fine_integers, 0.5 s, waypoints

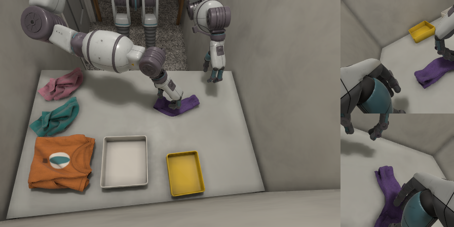R 606 102 57, -8 -14 -99, 57 81 -16, 41, tips 22 27 153, 30 89 154, 6 89 154. L 510 320 113, 0 0 -100, -98 -21 0, 42, tips 21 -27 153, 30 -89 155, 6 -89 155. Base. Camera 1018 -44 822, -40 18 -90, 15 98 13
60620,10229,5712,-9380,-29484,2399,4142,2168,2715,15289,3015,8901,15438,620,8893,15426,50979,31982,11350,24391,-19787,-8,4155,2122,-2707,15326,2976,-8898,15488,577,-8907,15478,0,0,0

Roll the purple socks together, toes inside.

60609,10237,6874,-9453,-29704,1470,4128,2158,2763,15275,3015,8912,15438,620,8945,15465,51001,32001,11329,24392,-19785,-17,4161,2120,-2721,15325,2975,-8899,15490,578,-8907,15482,20,4,1
